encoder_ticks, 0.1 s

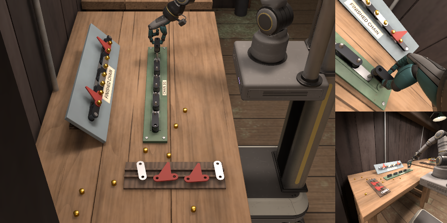R joints 51 19 35 124 15 5 -34, 484 -88 82, 1 0 -100, 100 -1 1, 10, tips 13 23 104, 13 53 105, 5 38 53. Torso joints 579. Base. Camera 448 1321 984, 0 -74 -67, -100 0 0
2624,2264,2451,3455,2218,2105,1658,10,13,23,104,13,53,105,5,38,53,579,0,0,2048

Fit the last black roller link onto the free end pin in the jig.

2621,2274,2448,3457,2216,2095,1657,0,14,35,101,15,41,101,5,38,53,579,0,0,2048
